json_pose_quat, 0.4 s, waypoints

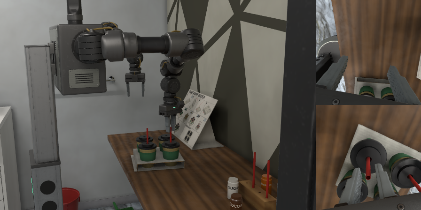R 451 -79 179, 0 0 -100, -91 -41 0, 24. L 415 331 284, 0 0 -100, 93 -36 0, 70. Base. Camera -184 -1546 614, 36 91 -20, 93 -37 -1
{"right": {"position": [0.451, -0.079, 0.179], "rotation": [0.001, 0.839, -0.544, 0.000], "gripper": 0.024}, "left": {"position": [0.415, 0.331, 0.284], "rotation": [0.001, -0.824, -0.567, 0.001], "gripper": 0.070}, "base": [0.000, 0.000, 0.000]}

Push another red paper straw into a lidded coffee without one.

{"right": {"position": [0.459, -0.106, 0.227]}, "left": {"rotation": [0.000, -0.824, -0.567, 0.000]}}
